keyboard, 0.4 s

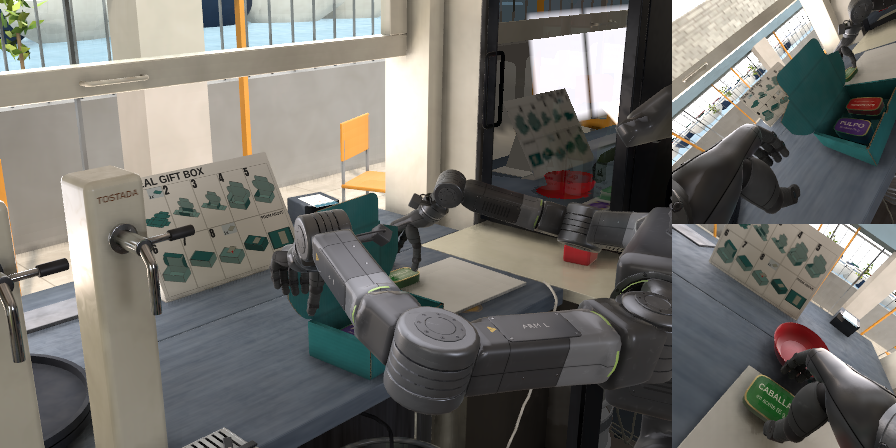R 140 665 1751, -12 99 -10, -73 -1 69, 71, tips 15 4 124, 21 89 126, 4 90 126, -13 90 122, -28 92 108. L -60 526 1220, -8 97 25, 31 26 -91, 41, tips 15 -18 124, 21 -75 125, 4 -75 125, -13 -75 122, -28 -78 109. Base. Camera 729, -1 31 95, 100 2 0

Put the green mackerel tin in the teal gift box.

R> d1 f25 w2 e1 x1 L> x1
